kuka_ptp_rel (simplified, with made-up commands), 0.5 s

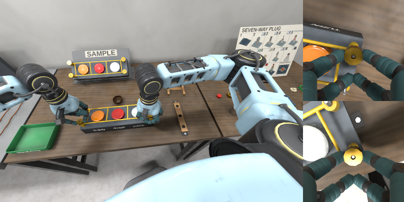R joints 82 47 -84 132 86 -94 -144, 334 -116 94, 0 0 -100, -65 -76 0, 19, tips 18 -18 131, 19 18 131, -19 6 127, -19 -6 127. L joints 97 44 -99 106 -87 84 145, 458 156 94, 0 -1 -100, 10 100 -1, 19, tips 19 18 130, 19 -18 131, -19 -6 127, -19 6 127. Torso joints 685. Base. Camera 121 -30 526, 54 -24 -80, -41 -91 0

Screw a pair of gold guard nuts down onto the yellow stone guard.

R: PTP_REL {A1 -0.04, A2 -1.36, A3 0.44, A4 -4.08, A5 -0.36, A6 -0.38, A7 61.01}
R: GRIP(4.1)
R: SET_thumb({thumb_x -0.6, thumb_y 0.7, thumb_z -1.0})
R: SET_index({index_x 0.0, index_y -1.4, index_z -1.4})
R: SET_ring({ring_x 0.0, ring_y 0.5, ring_z -0.8})
L: PTP_REL {A1 -0.02, A2 -0.43, A3 0.35, A4 3.55, A5 -0.51, A6 0.04, A7 -60.09}
L: GRIP(4.6)
